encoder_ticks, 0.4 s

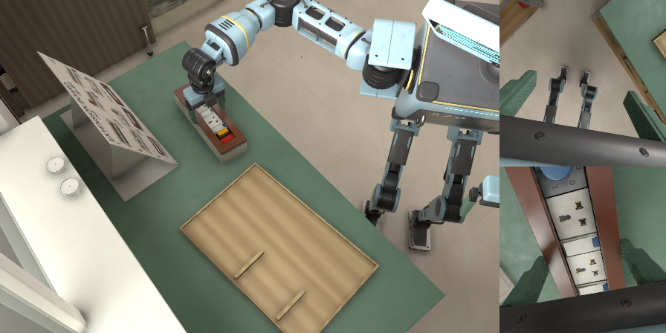R joints 109 122 -85 91 -84 85 -77, 171 -735 73, -1 -1 -100, -72 69 0, 89. L joints 148 15 -88 91 -65 97 -102, 462 17 259, 0 0 -100, 0 -100 0, 110. Torso joints 339. Base. Camera 1002 -358 1204, -50 -16 -85, -23 97 -4
3291,3441,1085,3088,1088,3013,1169,89,3728,2215,1042,3080,1311,3156,888,110,339,0,0,2048

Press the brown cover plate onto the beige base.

3309,3433,1039,3082,1079,2983,1167,79,3727,2210,1041,3075,1310,3156,888,110,339,0,0,2048
